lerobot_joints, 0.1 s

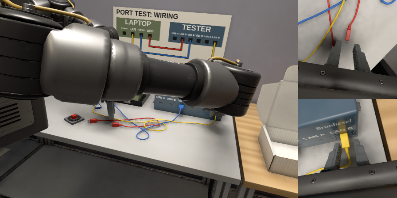R joints 75 36 -84 56 -42 -7 84, 771 -337 46, 58 20 -79, 34 -94 0, 28. L joints 93 -1 -106 97 -69 -3 136, 464 -24 62, 6 -8 -100, -78 -62 0, 26. Torso joints 764. Base. Camera -66 -561 476, 75 52 -42, 59 -81 6
{"right_j1.pos": 74.5, "right_j2.pos": 35.7, "right_j3.pos": -84.2, "right_j4.pos": 56.3, "right_j5.pos": -42.2, "right_j6.pos": -6.6, "right_j7.pos": 84.2, "right_grip.pos": 25, "left_j1.pos": 93.4, "left_j2.pos": -1.1, "left_j3.pos": -106.3, "left_j4.pos": 96.9, "left_j5.pos": -69.5, "left_j6.pos": -2.6, "left_j7.pos": 136.3, "left_grip.pos": 23, "t1.pos": 763.7, "forward.pos": 0.0, "left.pos": 0.0, "turn_left.pos": 0.0}

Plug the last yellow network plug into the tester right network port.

{"right_j1.pos": 74.7, "right_j2.pos": 35.8, "right_j3.pos": -84.1, "right_j4.pos": 56.9, "right_j5.pos": -42.5, "right_j6.pos": -6.8, "right_j7.pos": 84.4, "right_grip.pos": 24, "left_j1.pos": 90.1, "left_j2.pos": -1.1, "left_j3.pos": -108.0, "left_j4.pos": 95.9, "left_j5.pos": -68.1, "left_j6.pos": -6.3, "left_j7.pos": 136.5, "left_grip.pos": 23, "t1.pos": 763.8, "forward.pos": -0.1, "left.pos": 0.0, "turn_left.pos": 0.0}
